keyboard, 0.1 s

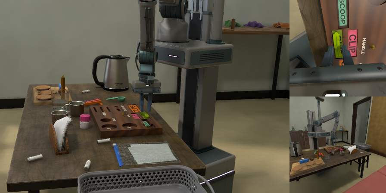R 19 452 1511, 0 100 0, -97 0 -26, 21. Base. Camera 512, 1 26 97, 100 -4 0

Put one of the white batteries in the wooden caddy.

> a11 r6 w9 i1 e2
